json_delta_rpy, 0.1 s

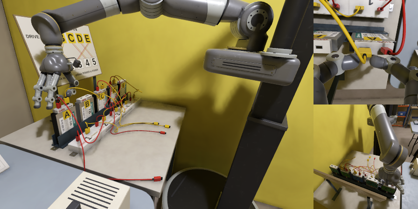R 611 480 196, -14 3 -99, -34 94 7, 16, tips 0 -22 159, 30 95 176, 0 16 162, -30 94 176. Base. Camera -54 755 454, 52 -76 -39, -80 -59 8

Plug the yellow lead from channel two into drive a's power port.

{"arm": {"position": {"x": 0.4, "y": 1.1, "z": -0.7}, "grip": 0.00}}
